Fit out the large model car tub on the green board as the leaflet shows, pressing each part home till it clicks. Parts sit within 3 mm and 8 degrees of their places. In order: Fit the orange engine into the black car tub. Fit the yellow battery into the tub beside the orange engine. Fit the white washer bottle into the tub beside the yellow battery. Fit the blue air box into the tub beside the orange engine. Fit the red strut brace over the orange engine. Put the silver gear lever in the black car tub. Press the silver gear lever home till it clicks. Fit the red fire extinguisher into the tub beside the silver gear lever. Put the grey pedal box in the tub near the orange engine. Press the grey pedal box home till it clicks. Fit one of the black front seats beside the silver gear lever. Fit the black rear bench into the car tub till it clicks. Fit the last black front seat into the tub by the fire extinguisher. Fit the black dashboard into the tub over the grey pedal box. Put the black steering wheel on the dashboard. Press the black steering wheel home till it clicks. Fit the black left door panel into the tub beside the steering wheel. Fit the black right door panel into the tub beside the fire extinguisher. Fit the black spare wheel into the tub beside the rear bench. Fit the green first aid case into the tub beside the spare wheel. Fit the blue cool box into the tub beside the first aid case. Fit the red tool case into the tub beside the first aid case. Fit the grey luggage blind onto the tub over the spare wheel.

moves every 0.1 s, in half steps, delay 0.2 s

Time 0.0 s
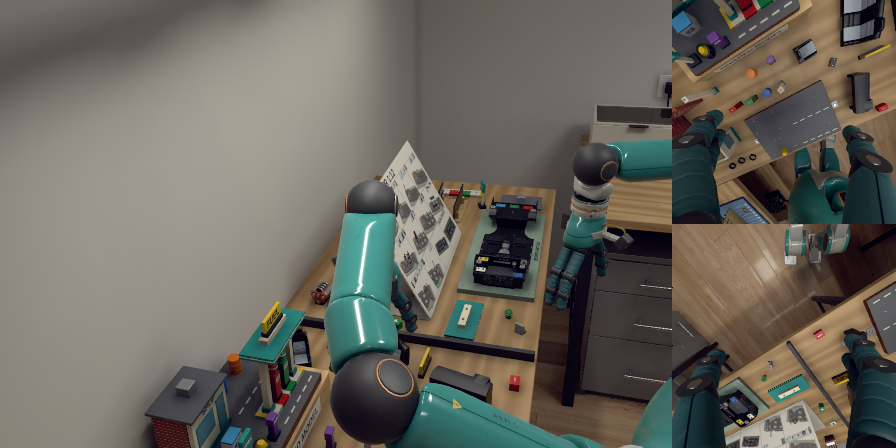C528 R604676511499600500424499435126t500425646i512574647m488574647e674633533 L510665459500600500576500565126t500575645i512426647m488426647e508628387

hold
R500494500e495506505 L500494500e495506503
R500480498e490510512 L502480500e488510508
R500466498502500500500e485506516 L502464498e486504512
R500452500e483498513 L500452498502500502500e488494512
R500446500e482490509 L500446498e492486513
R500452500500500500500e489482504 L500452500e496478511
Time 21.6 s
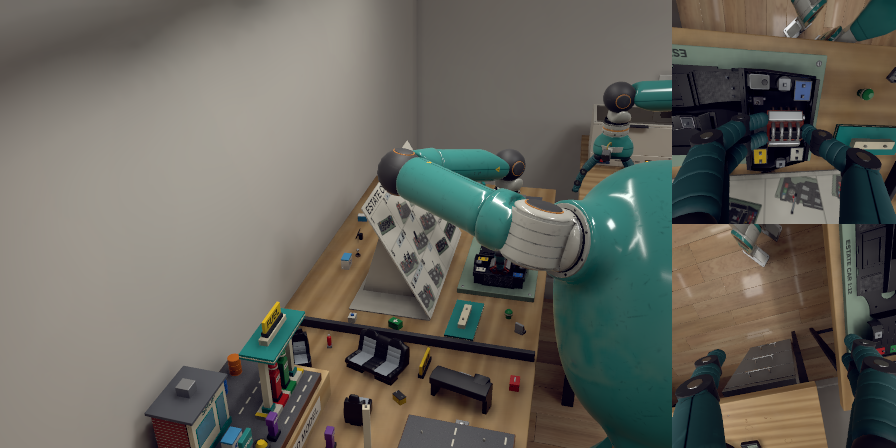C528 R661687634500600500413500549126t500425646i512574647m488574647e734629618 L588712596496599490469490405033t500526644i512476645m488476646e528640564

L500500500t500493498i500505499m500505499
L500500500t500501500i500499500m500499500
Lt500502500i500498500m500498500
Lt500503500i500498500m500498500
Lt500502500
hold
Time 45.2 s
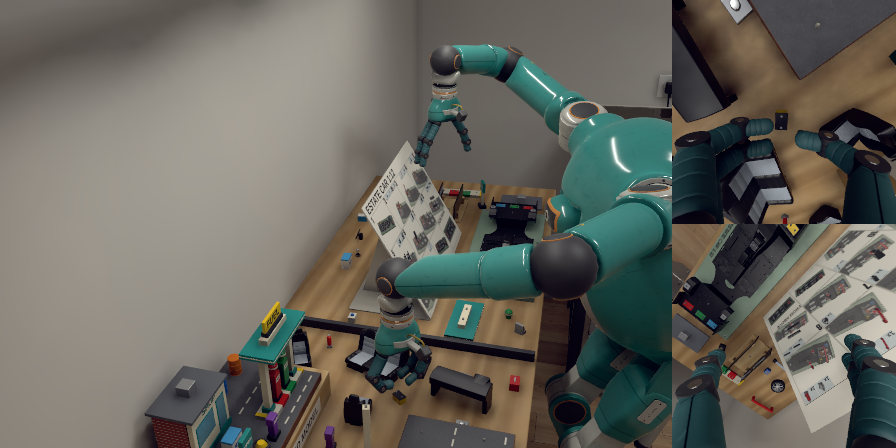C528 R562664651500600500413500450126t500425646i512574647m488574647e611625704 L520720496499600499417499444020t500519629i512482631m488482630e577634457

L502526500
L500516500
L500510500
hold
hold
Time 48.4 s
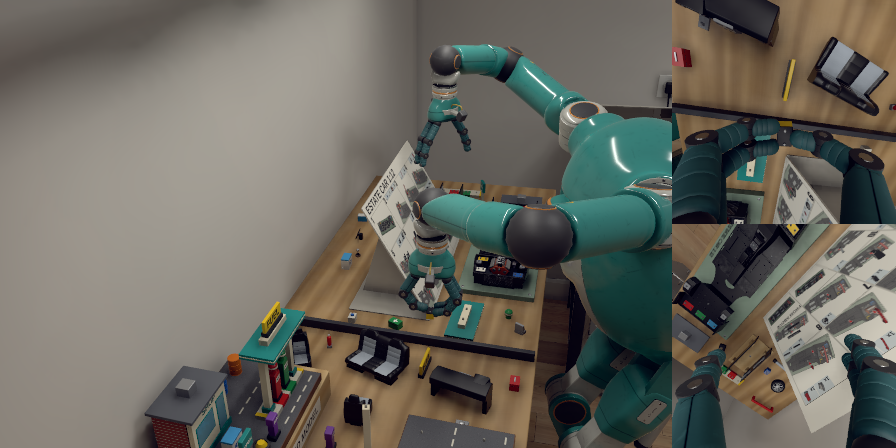C528 R562664651500600500413500450126t500425646i512574647m488574647e611624704 L542702537499600500406499535009t500514630i512488631m488488631e568626470

L559496612500574500500
L559498612500574498500
L557496612502574500500
L557496612502574500500e472500611
L559496612502572500500e481498618
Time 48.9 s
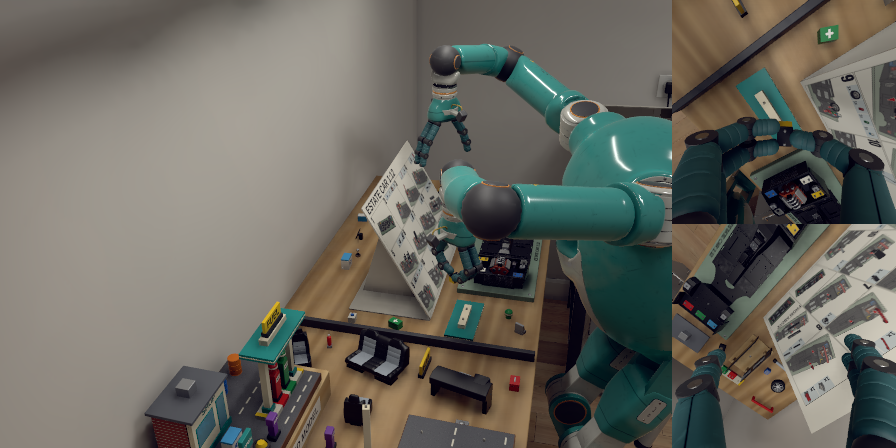C528 R562664651500600500413500450126t500425646i512574647m488574647e611624704 L558701568499600500452499588009t500514630i512488631m488488631e556627496

L559496612500572500500
L556496608500572500500
L551500599502566500500
L539518574502550500500
L524534549502532500500
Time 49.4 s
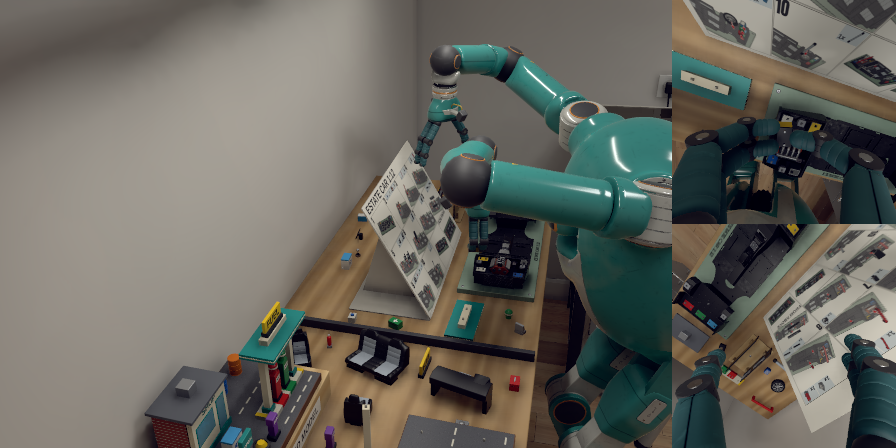C528 R562664651500600500413500450126t500425646i512574647m488574647e611624704 L574701598499600500517500599009t500514630i512488631m488488631e554628527

L510536522502516500500
L503528507
L500518500
L500510500
L500504500
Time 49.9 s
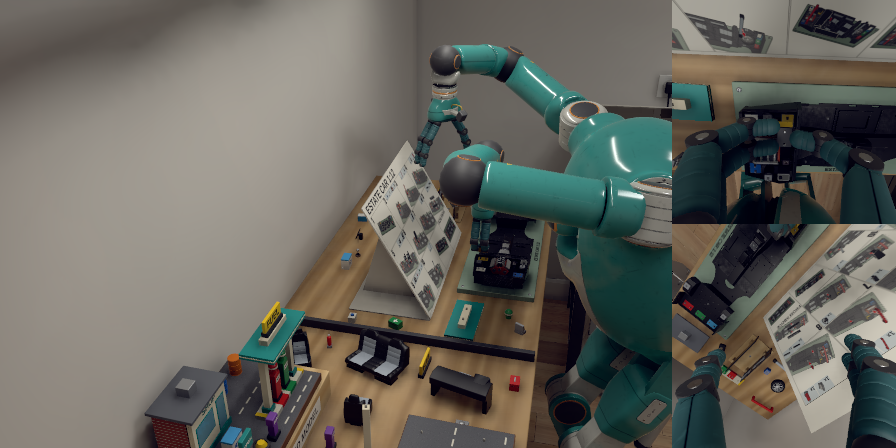C528 R562664651500600500413500450126t500425646i512574647m488574647e611624704 L578708604498600501532500595009t500514630i512488631m488488631e555634535

hold
hold
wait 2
L502512502498500498500
L505522505496500497500
L505522505
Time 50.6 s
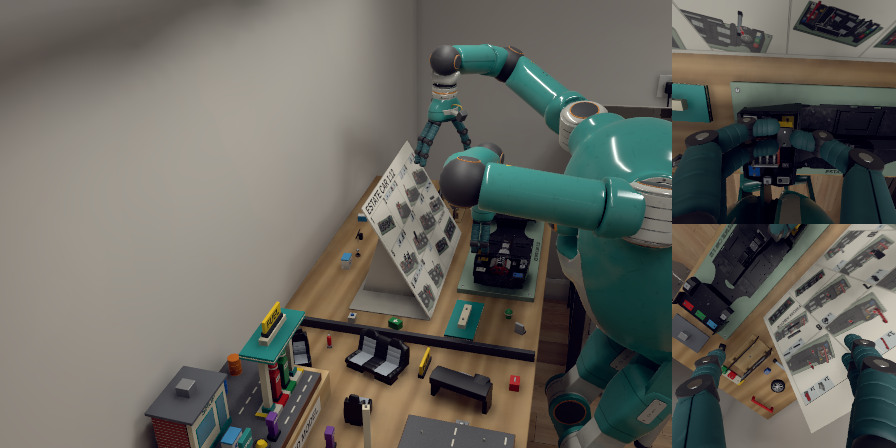C528 R562664651500600500413500450126t500425646i512574647m488574647e611624704 L578710604499600501532500595009t500514630i512488631m488488631e555635535

L500518502
L500512500
L500506498
L502504498
hold
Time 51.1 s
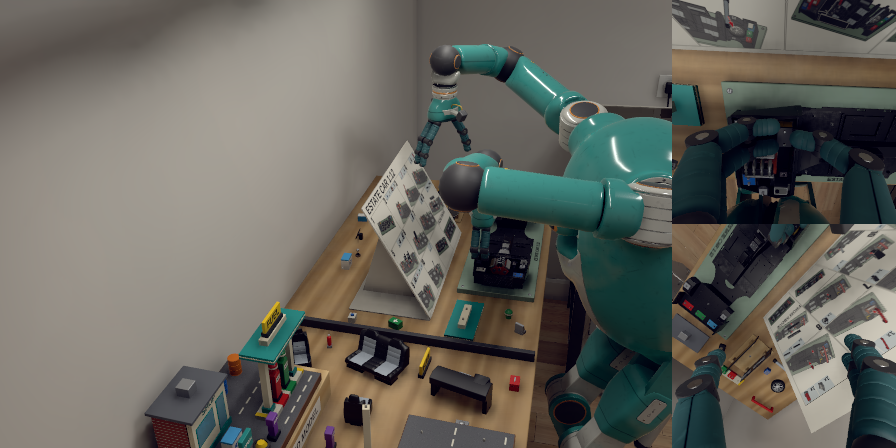C528 R562664651500600500413500450126t500425646i512574647m488574647e611624704 L578714605500600500532500595009t500514629i512488631m488488631e555637537

hold
Lt500498499m500503498
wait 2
L502506498
L502508498
L502512498
L502514498
hold
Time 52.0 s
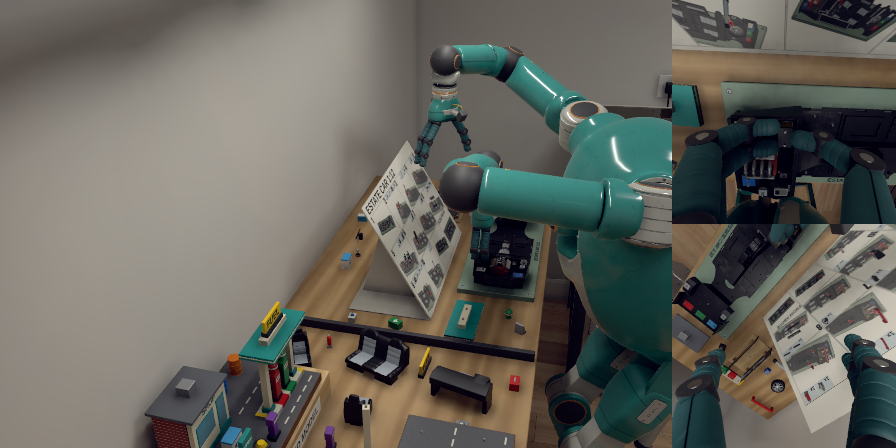C528 R562664651500600500413500450126t500425646i512574647m488574647e611624704 L578714605499600500532500595010t500515629i512488630m488488629e555637537

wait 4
L502506498
L502502498t500498501m500502500
L502500498t500499500i500501500m500501500
Lt500501500i500499500m500499500
Lt500503499i500498499m500498499
Lt500504500i500496500m500496500
Lt500505500i500495500m500495500
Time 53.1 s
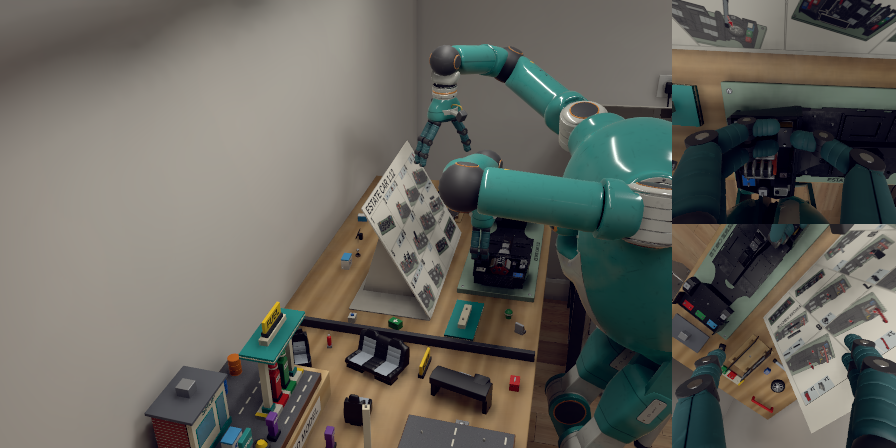C528 R562664651500600500413500450126t500425646i512574647m488574647e611624704 L578714605500600500532500595010t500515629i512488630m488488629e555637537

Lt500503500i500495500
Lt500502501m500497501
Li500497501m500498501
Lm500498501
hold
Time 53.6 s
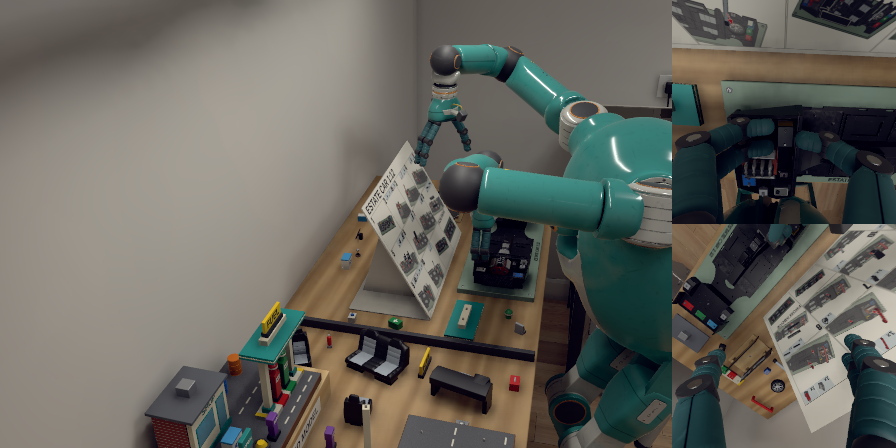C528 R562664651500600500413500450126t500425646i512574647m488574647e611624704 L578714605500600500532500595022t500520629i512481630m488482630e555637537

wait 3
L500482500t500504500i500496500m500496500
L499464496
L490456476500492500500e497464471
L478458451500482500500
L468476421500470500500
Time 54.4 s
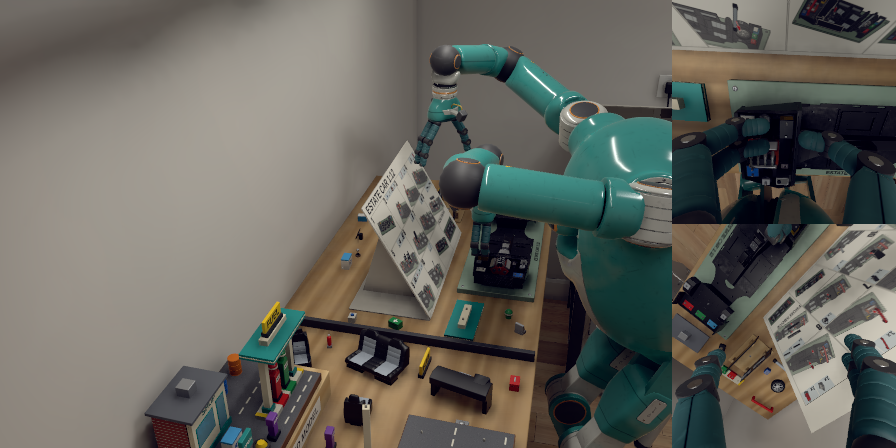C528 R562664651500600500413500450126t500425646i512574647m488574647e611624704 L577708603499600500530500595029t500524629i512477631m488478630e555633534

L458496397500462500500
L454506384500456498500
L454508382502456498500
L452508382500456500500e521496372
L450506383500454500500e534494382
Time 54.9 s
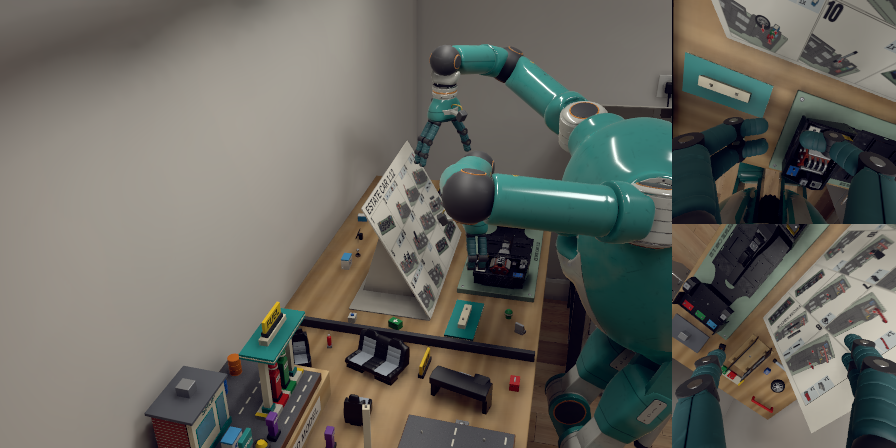C528 R562664651500600500413500450126t500425646i512574647m488574647e611624704 L566706576500600501495499600030t500524629i512477631m488477630e554630504

L441506390500452498500e541496387
L429508398500448498500
L411510419500440498500
L392508446500436498500
L382508487500440498500
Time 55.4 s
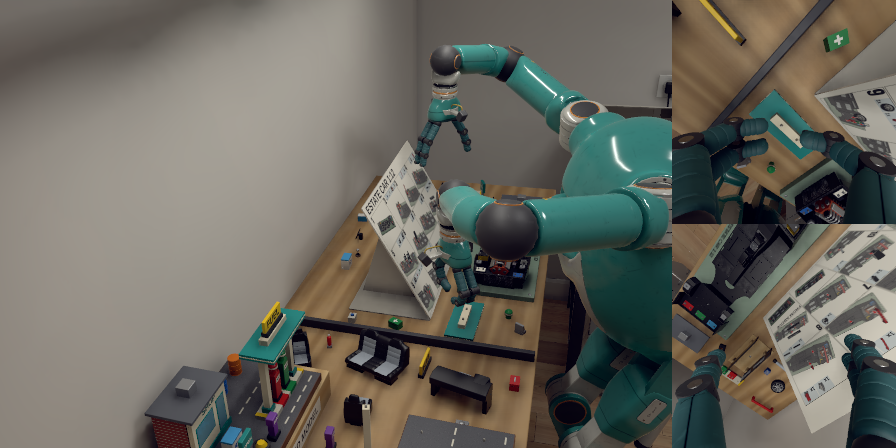C528 R562664651500600500413500450126t500425646i512574647m488574647e611624704 L548708547500600503448498585030t500524629i512477631m488477630e563630476

L380508521500444498500e468514555
L382508548500448500500
L387506563500454500500
L394504566500458500500
L403510562500462500500
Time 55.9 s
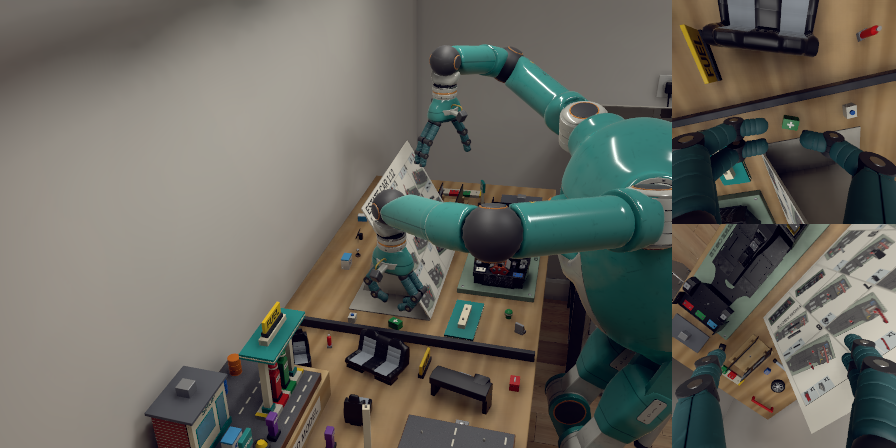C528 R562664651500600500413500450126t500425646i512574647m488574647e611624704 L516710553501600504412499548030t500524629i512477631m488477630e556636491

L426526548502472502500
L455540533502482502500
L479538516
L493528507500498502500
L500518502
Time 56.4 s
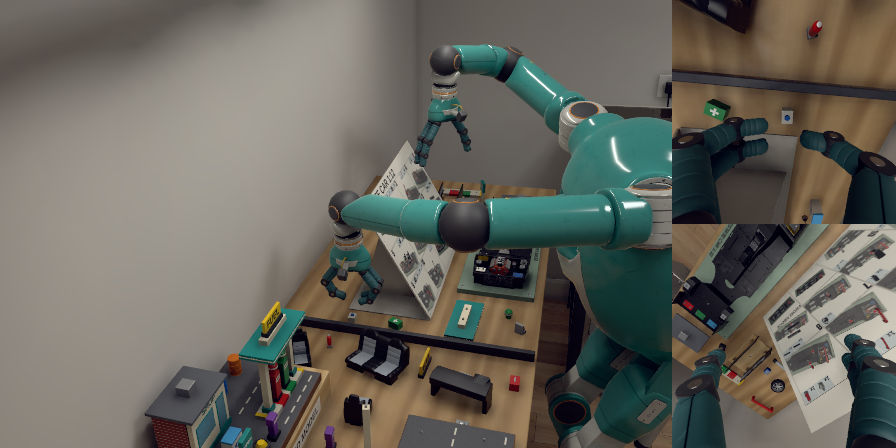C528 R562664651500600500413500450126t500425646i512574647m488574647e611624704 L499717564501600505404500527030t500524629i512477631m488477630e552644511

L502510502500500500500
hold
L500502500
hold
hold
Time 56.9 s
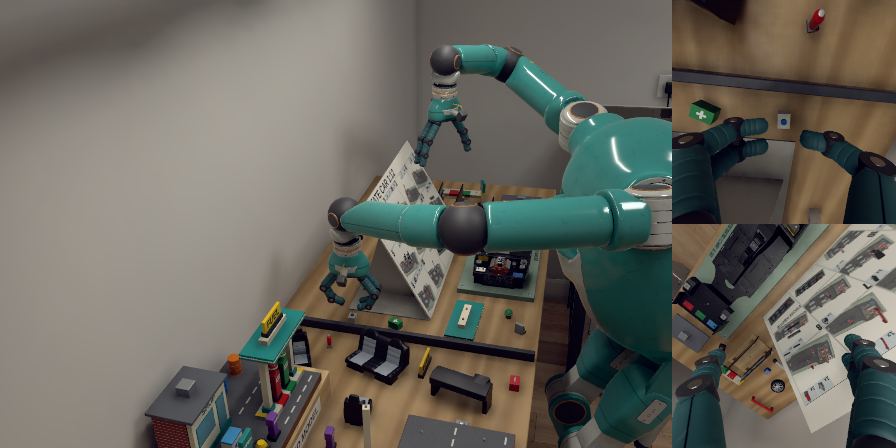C528 R562664651500600500413500450126t500425646i512574647m488574647e611624704 L499719564501600504404499526030t500524629i512477631m488477630e552646512

hold
L500516500
L498530500
L498534500
L498526500
L502518500
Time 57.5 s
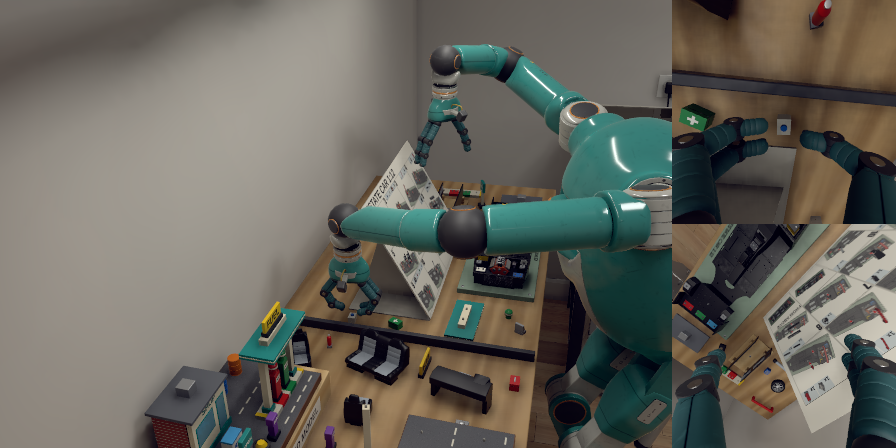C528 R562664651500600500413500450126t500425646i512574647m488574647e611624704 L499724564501600504404499526030t500524629i512477631m488477630e552649512

L502510500
L500504500
hold
hold
Lt500494500i500505499m500504500
Lt500493500m500505500
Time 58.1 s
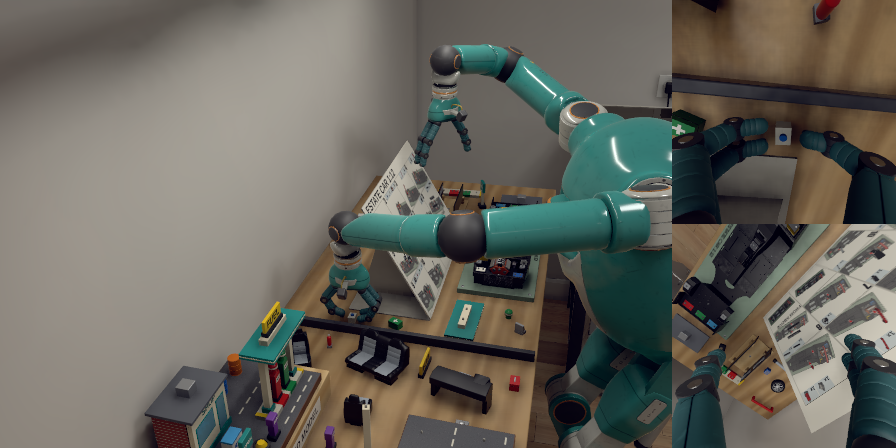C528 R562664651500600500413500450126t500425646i512574647m488574647e611624704 L499727564501600504404499526030t500524629i512477631m488477630e552650513

Li500505500
Li500505500m500505500
Li500505500m500505500
Lt500498500i500505500m500505500
Lt500497500i500505500m500505500
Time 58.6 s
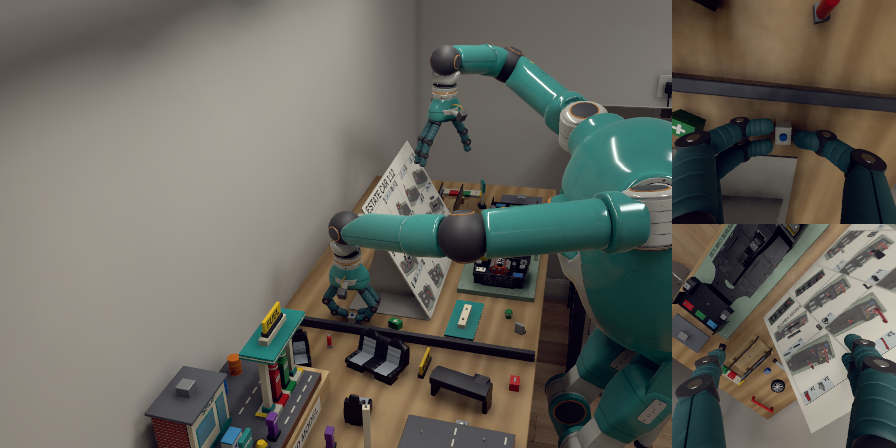C528 R562664651500600500413500450126t500425646i512574647m488574647e611624704 L499727564501600504404499526017t500517630i512484631m488483630e552650513

Lt500497500i500505500m500505500
Lt500496500i500505500m500505500
Lt500499499i500501499m500501499
Lt500498498i500502499m500501499
Li500502498
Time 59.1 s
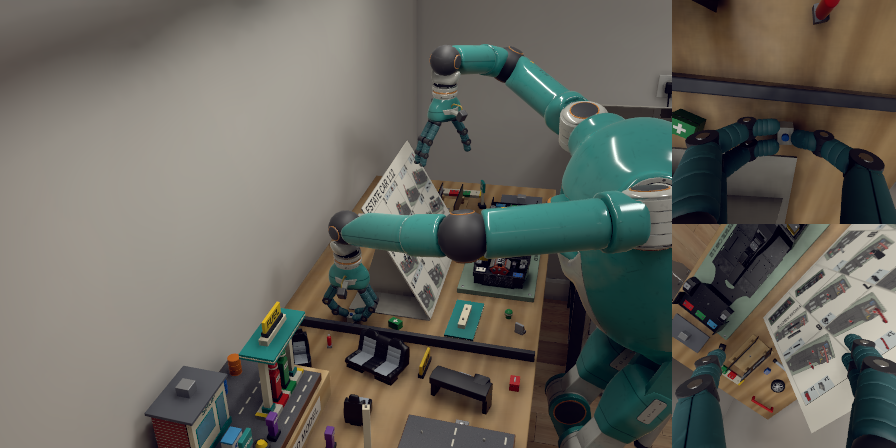C528 R562664651500600500413500450126t500425646i512574647m488574647e611624704 L499726564500600505404499526010t500515630i512488631m488488631e552650513

Lt500496498i500504498m500503499
hold
Lt500495498m500504499
Li500505498
hold
L500500500t500494497i500506497m500505498
L500488500
L502472498t500492496m500506497
L511454494500504502500
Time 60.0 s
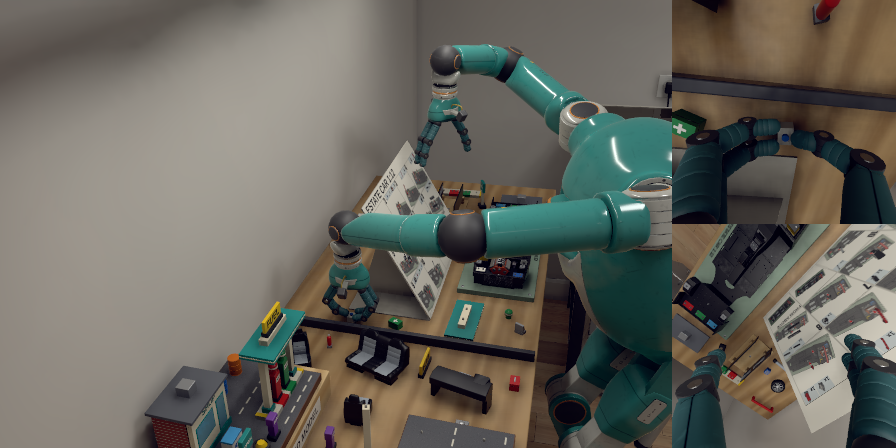C528 R562664651500600500413500450126t500425646i512574647m488574647e611625704 L499726564501600504404500526010t500515630i512488631m488488631e552650513

L525448484500512502500t500491495i500507496m500507497
L555458467500524500500
L580474451500534500500
L596482440498542500500t500490494i500509495m500508496e528462401
L605482438498546500500e533462408
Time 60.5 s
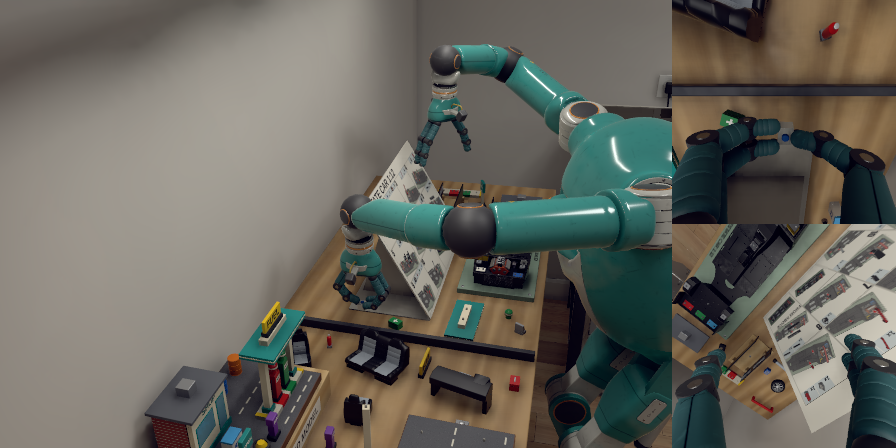C528 R562664651500600500413500450126t500425646i512574647m488574647e611624704 L510715557500600504409498542010t500515630i512488631m488488631e554640497

L610482445498550498500
L612484455498554498500
L613478480498560498500
L614476510498564498500
L603478547500564498500e492482521
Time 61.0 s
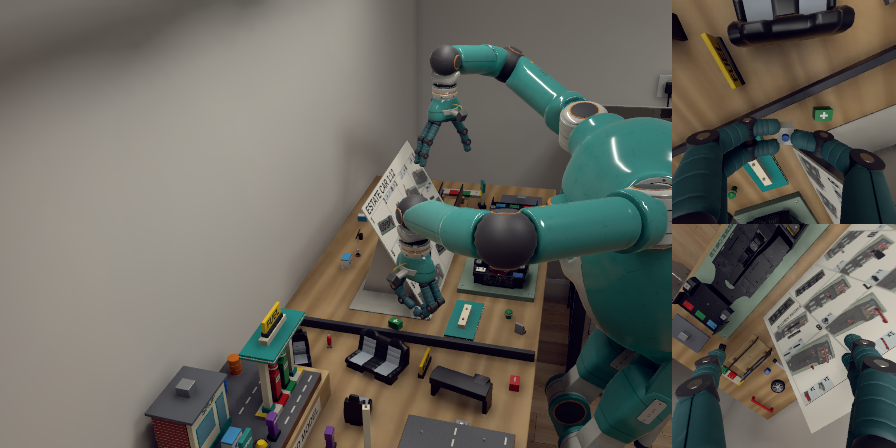C528 R562664651500600500413500450126t500425646i512574647m488574647e611624704 L539710544501600502439499580010t500515630i512488631m488488631e563632476

L588480575498562498500e473482560
L572480594498558498500
L558482606500552498500
L551484611501548496500
L547482610500546498500
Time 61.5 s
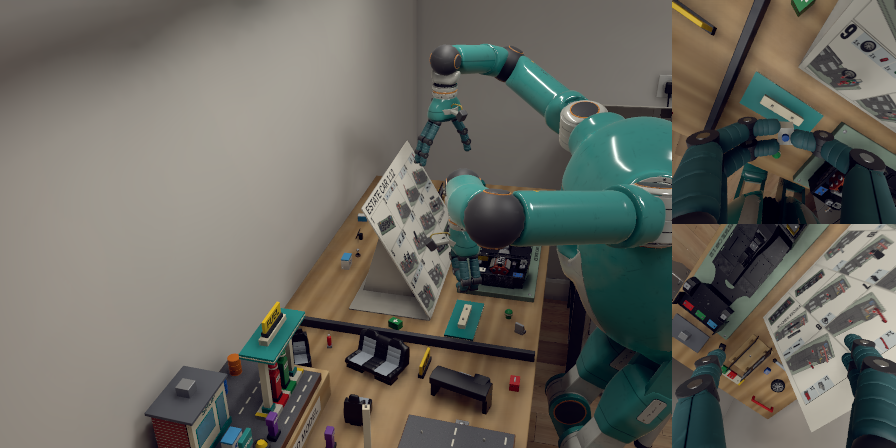C528 R562664651500600500413500450126t500425646i512574647m488574647e611624704 L562704565502600500491500600010t500515630i512489631m488488631e556629492

L544486606500542498500e486498613
L542492595500538498500e495498605
L530512568502528498500e499510575
L517532542502518498500
L507536518
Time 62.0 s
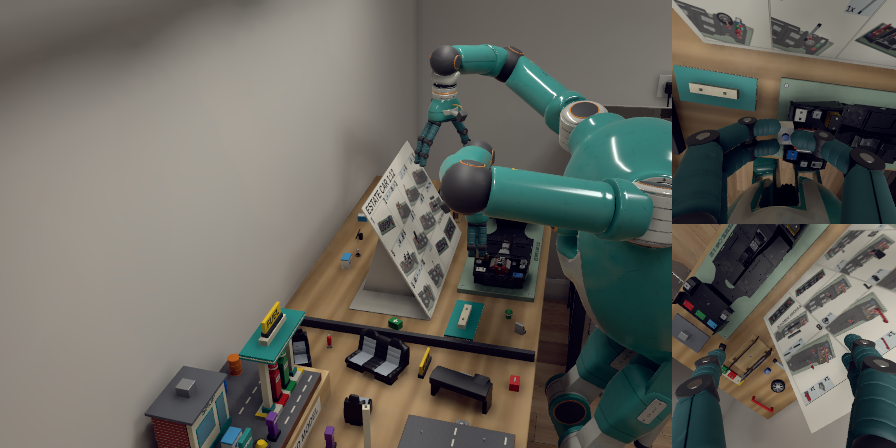C528 R562664651500600500413500450126t500425646i512574647m488574647e611624704 L574702591504600498528500596009t500515630i512489631m488489631e553629521

L501524506
L500514500
L500510500
hold
hold
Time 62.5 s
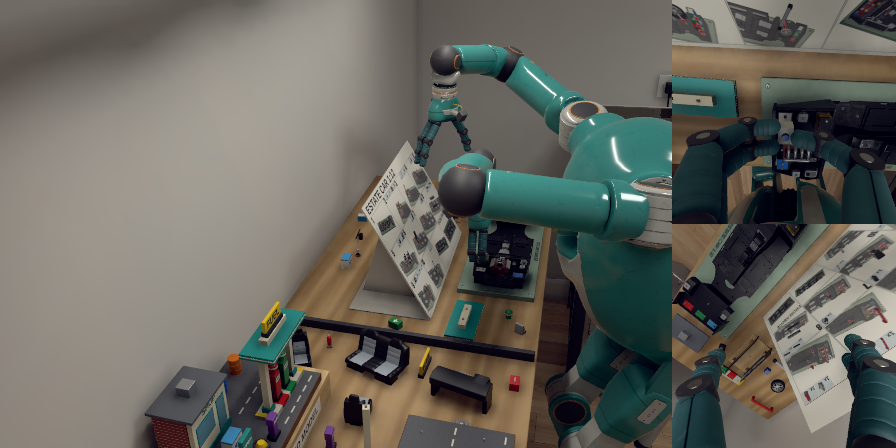C528 R562664651500600500413500450126t500425646i512574647m488574647e611624704 L575709593504600499531500595009t500515630i512489631m488489631e553634524

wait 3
L500512498
L500522498502500500500
L500522500
L500516500
L500510500
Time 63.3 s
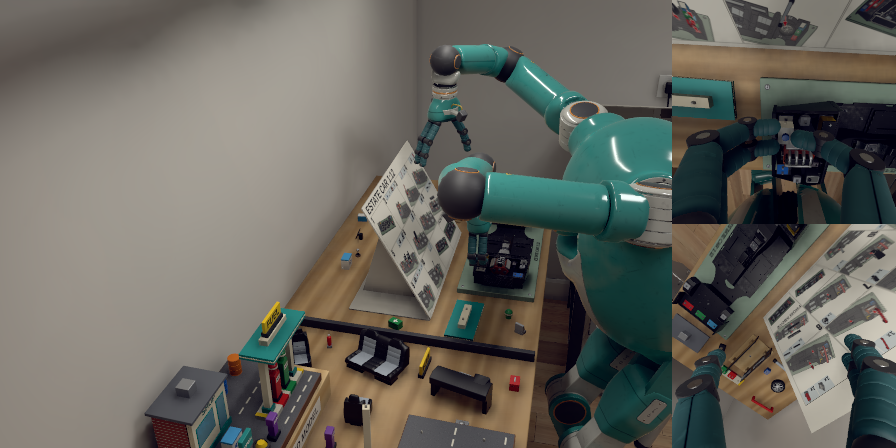C528 R562664651500600500413500450126t500425646i512574647m488574647e611624704 L575712593504600500531499595009t500515630i512489631m488489631e553636524

L500506500
L500504500
hold
hold
hold
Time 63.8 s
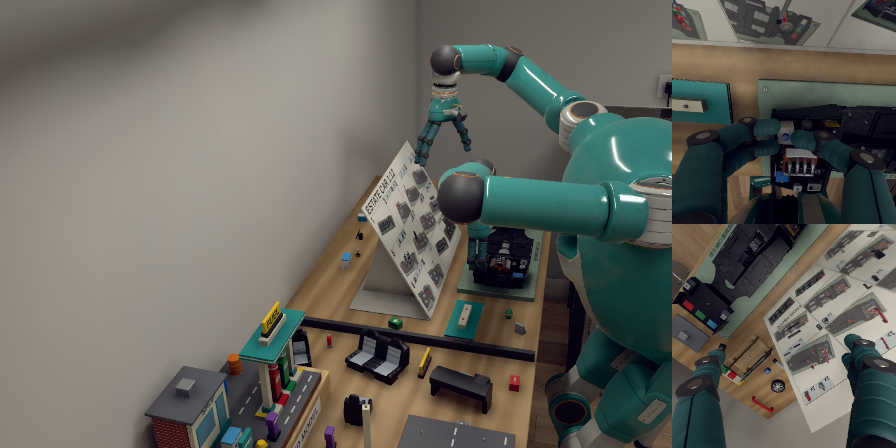C528 R562664651500600500413500450126t500425646i512574647m488574647e611624704 L575714593504600500531499595010t500515630i512489631m488488631e553637524

hold
L500504500
L500508500
L500510500
L500514500
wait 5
L500506498
L500500498t500492497i500507497m500507497
Lt500497499i500502499m500502499
Lt500501500i500499500m500499500
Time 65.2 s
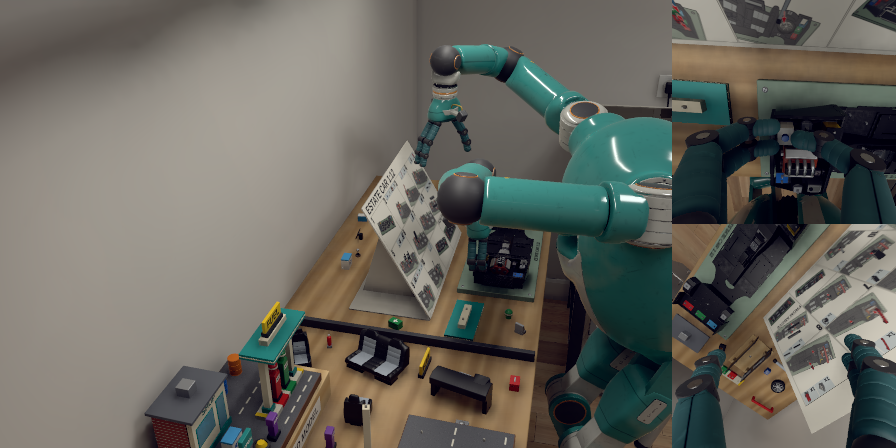C528 R562664651500600500413500450126t500425646i512574647m488574647e611624704 L575714593504600500531499595010t500515629i512488631m488488631e553637524

L500500500t500502500i500498500m500498500
Lt500504500i500496500m500496500
L500500500t500505500i500495500m500495500
Li500494500m500494500
hold
hold
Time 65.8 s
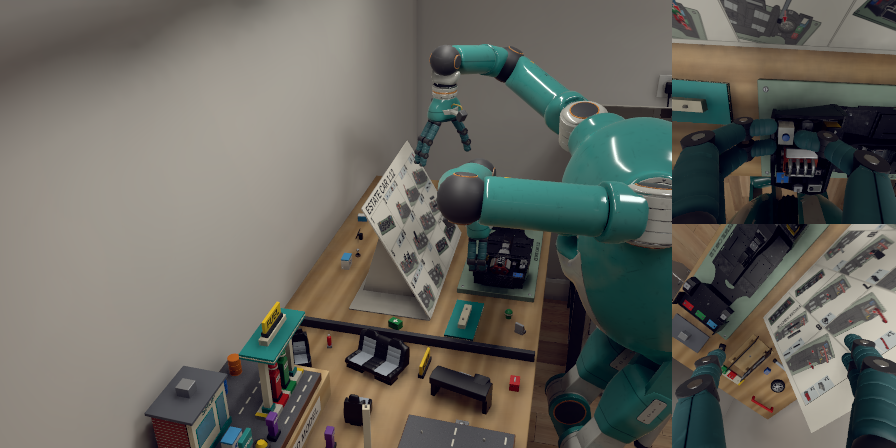C528 R562664651500600500413500450126t500425646i512574647m488574647e611624704 L575714593504600500531499595019t500520629i512484631m488484631e553637524

hold
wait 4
R500490500t500508500i500492500m500492500 L500482500
R500478500t500512500i500488500m500488500 L499462496500498502500
R498466500t500511500i500489500m500489500 L495450481500484502500
R497458504500504500500t500509499i500490499m500490499 L489448457498464500500
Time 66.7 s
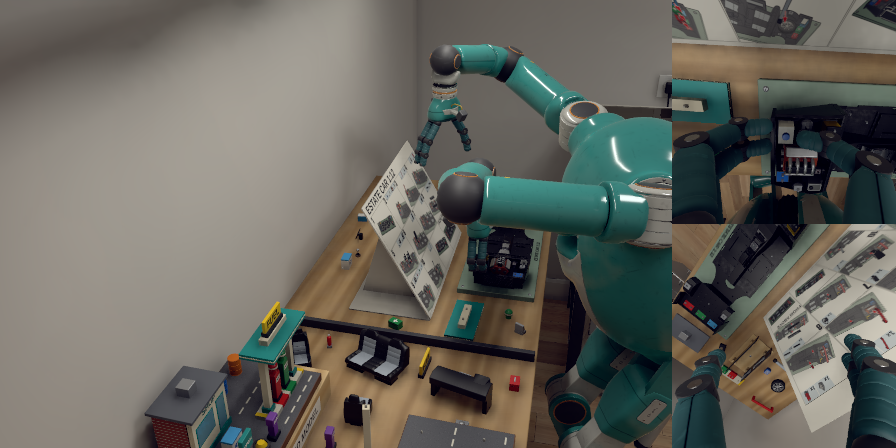C528 R562663651500600500413500450123t500429646i512569647m488569647e611624704 L575711593504600500531499595023t500521629i512481631m488481631e553634523

R490450510502512500500t500507500i500489500m500489500 L482460432498442500500
R482450521502522500500t500506500i500489500m500489500 L477474413496426501500e511464408
R469464537504536501500t500506500i500488500m500488500 L475480402496416501500
R460480552504550503500t500507500i500489500m500489500 L475480400496414501500
R455500559506556503500t500507500i500489500m500489500 L476480398496412501500
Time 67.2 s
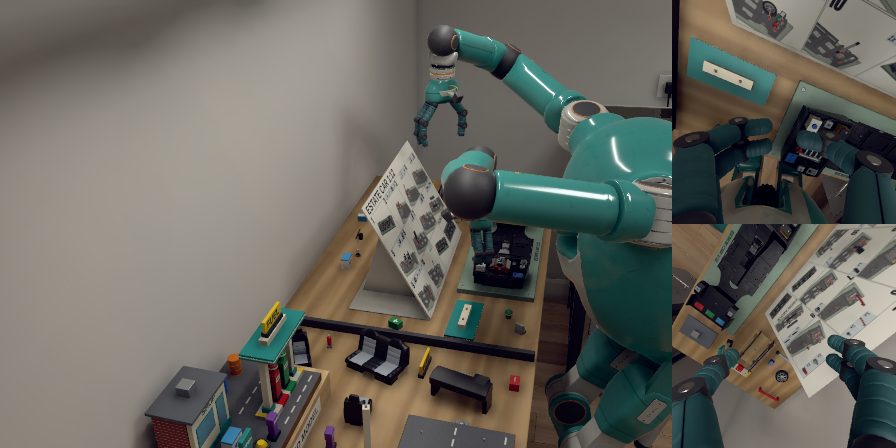C528 R559651655500600500408500462093t500443646i512552647m488552647e608622702 L570701576503600500483501599023t500521629i512481631m488481631e555625502

R454516561505558505500t500508500i500488500m500488500 L476480398496412501500
R458524562505558505500t500508500i500488500m500488500 L475480400496414501500e550478401
R462526562505558505500t500509500i500488500m500488500e507504505 L475480400496414501500e558476405
R470528564505558507500t500509500i500488500m500488500 L475480400498414502500e567486409
R478524563505558507500t500509500i500488500m500488500 L473478400498414502500e573488414
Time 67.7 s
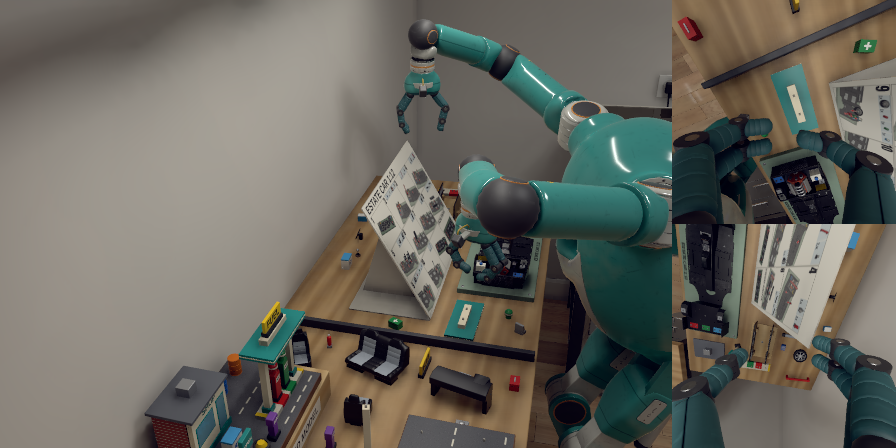C528 R547653671499600505401498514065t500453646i512535647m488535647e608623702 L563695549502600500416502554023t500521629i512481631m488481631e567620474

R488532565503558507500t500511500i500494500m500494500 L475484400498414500500e573496424
R496526566503558509500t500512500i500494500m500494500 L473478402498414502500
R508526569504558509500t500512500 L476480406498418502500
R518530568505558507500t500506500i500498500m500498500 L479482415498426502500
R525540563503554507500t500511497i500490497m500490497 L482486432498442500500
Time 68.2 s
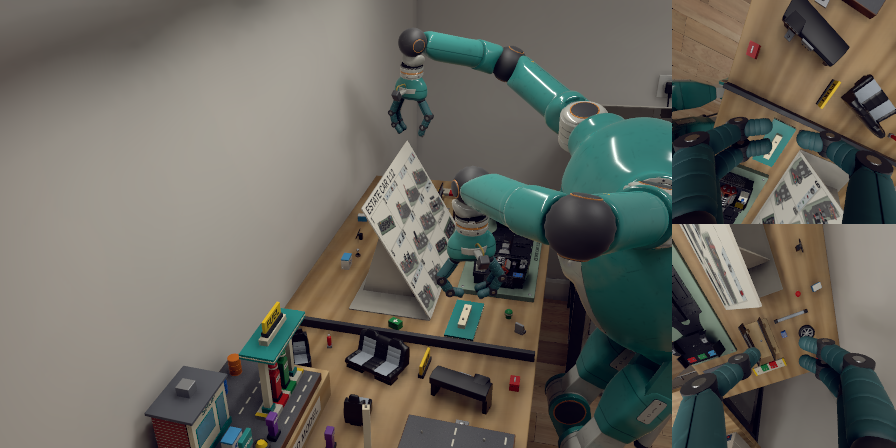C528 R543660689497600509424492565037t500469646i512523647m488523647e615625705 L556689521501600500403501475023t500521629i512481631m488481631e588619453

R524552559501548508500t500504500i500499500m500499500 L487490451498458500500
R520566548501538506500t500509497i500493498m500493498 L492494468498472500500
R516576537501530504500t500517494i500489496m500489496 L494496479500482500500
R512582525501522504500t500500501i500503501m500503501 L496498489500490500500
R509584518501516504500
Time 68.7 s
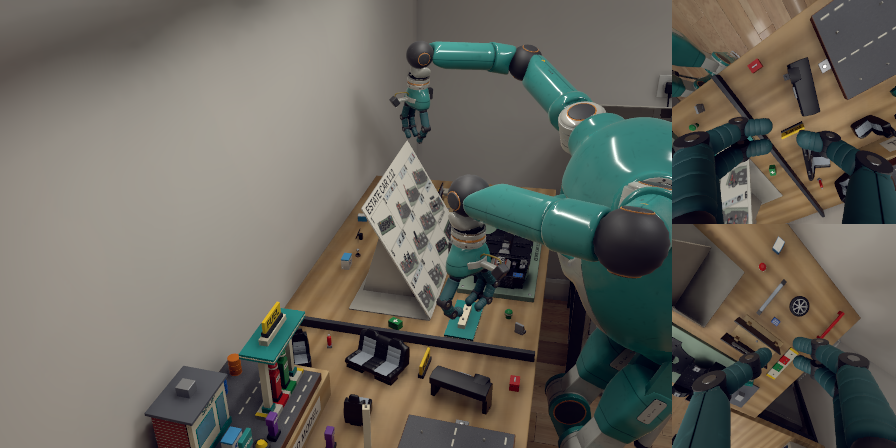C528 R549675705496599513460487591020t500480644i512517646m488517646e626625709 L553686506501600500423500436023t500521629i512481631m488481631e596620447

R506586511500510502500
R504584509500506500500
R502576502
R500568500t500499500
R500558500500500502500
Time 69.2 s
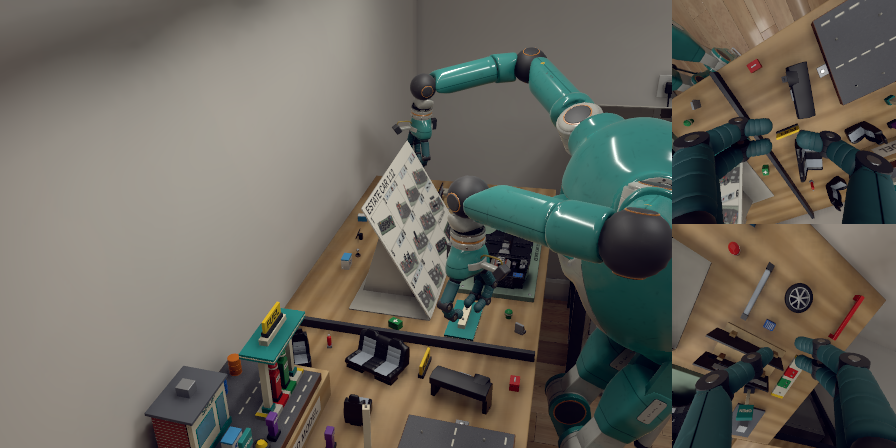C528 R551697709496599514472486595024t500479646i512520647m488520647e627629710 L552686506501600500425500434023t500521629i512481631m488481631e596620447

R502548500
R502534500
R500524500e490502498
R498516500
R498508500
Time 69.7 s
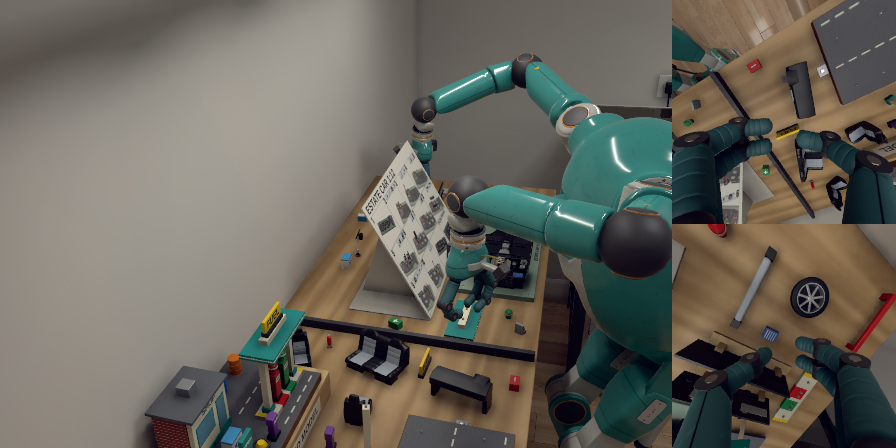C528 R551711709495599514472485595025t500478646i512520647m488520647e625631710 L552686506501600500425500434023t500521629i512481631m488481631e596619447

R502506500
R502504500
hold
hold
hold
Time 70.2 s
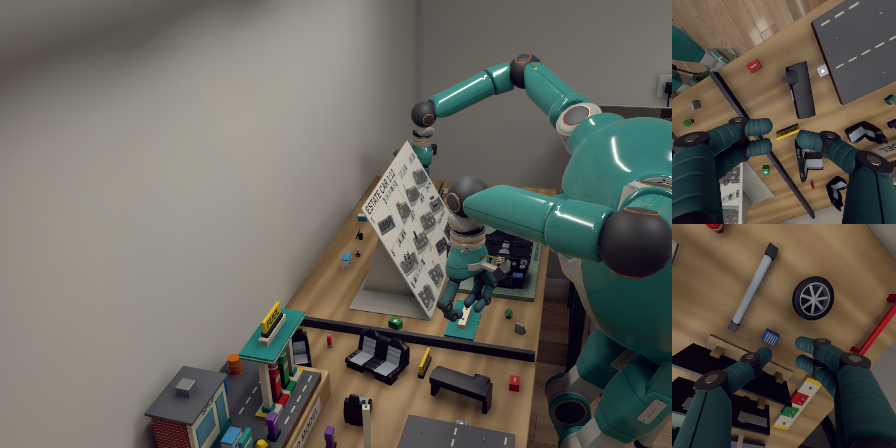C528 R551713709495599514472485595025t500478646i512520647m488520647e625631710 L552686506501600500425500434023t500521629i512481631m488481631e596619447

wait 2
R498516500500504500500
R496530501502506498500
R498532502502504498500
R498526500500502500500
R500516500
R500510500
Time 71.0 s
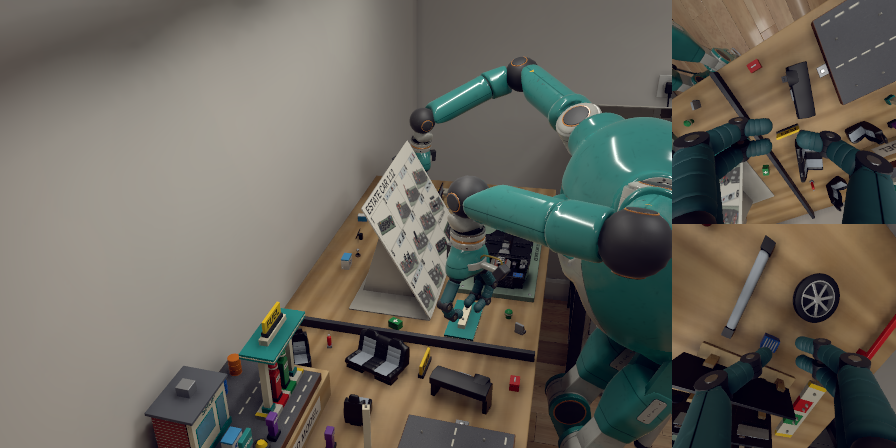C528 R551718709496599515475485596025t500478646i512520647m488520647e622634710 L552686506501600500425500434023t500521629i512481631m488481631e596619447

hold
R500504500
hold
hold
hold
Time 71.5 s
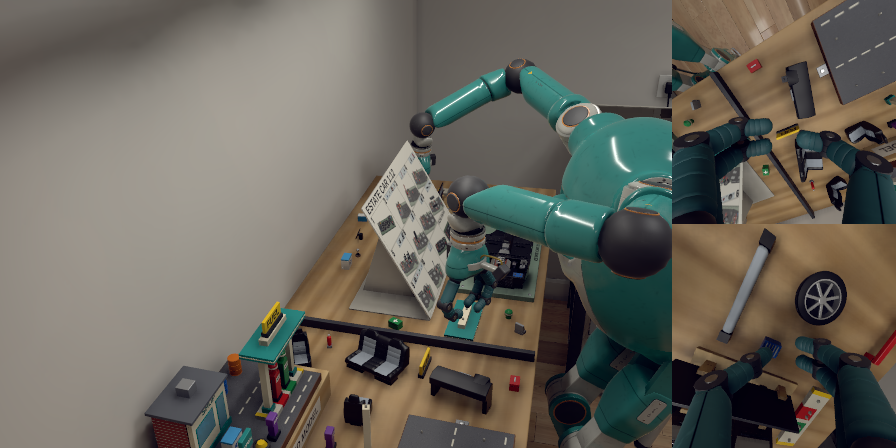C528 R551720709496599514475485596025t500479645i512520647m488520647e622634710 L552686506501600500425500434023t500521629i512481631m488481631e596619447

R489502496
R477502494
R467502490
R463502489
R465502490
R471500491
R481500494t500498501
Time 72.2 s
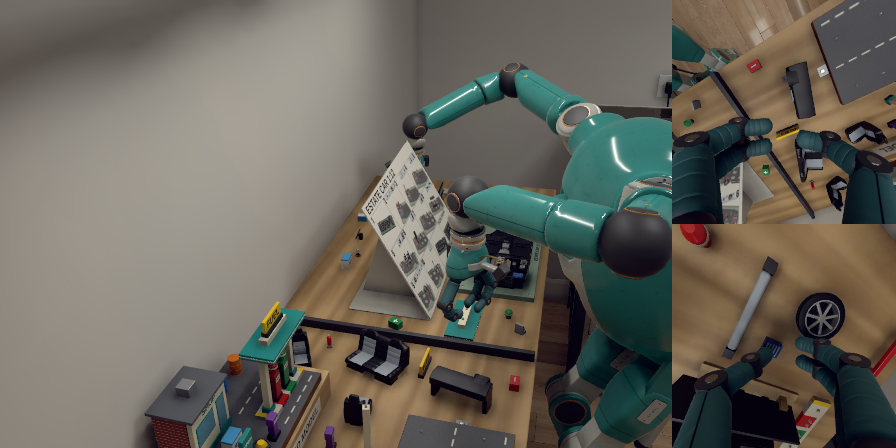C528 R544721707496599514475485596024t500479645i512520647m488520647e615638708 L552686506501600500425500434023t500521629i512481631m488481631e596619447

R489502496
R494502499
R498498500
R500486500t500498500
R500470500
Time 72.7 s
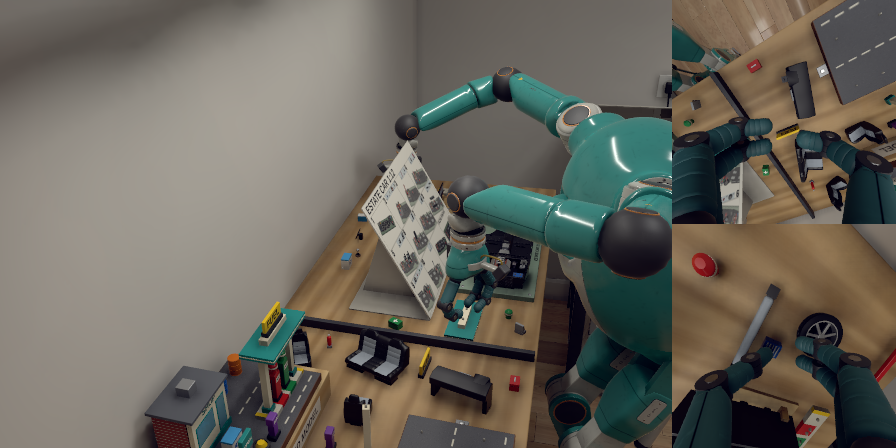C528 R540720706496599514475485596025t500478646i512520647m488520647e613639708 L552686506501600500425500434023t500521629i512481631m488481631e596619447

R500462500t500500499
R500462500t500501500
R500470500
R498482500
R500494500
